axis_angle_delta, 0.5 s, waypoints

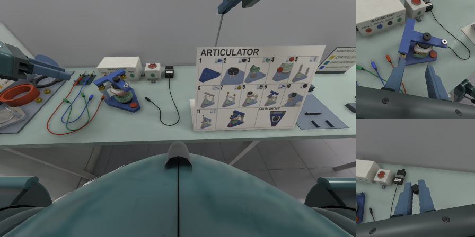R 611 -146 323, 72 31 -62, 40 -92 1, 12. L 430 350 206, 54 -46 -71, -64 -77 1, 37. Base. Head 0 52. Camera 104 0 404, 62 0 -79, 0 -100 0

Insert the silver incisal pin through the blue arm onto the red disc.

right position: -4.6 19.1 -0.9; rotation: 0.00 0.01 1.00 19.7; gripper: 0.0
left position: 0.0 0.0 0.0
base: 0.0 0.0 0.0
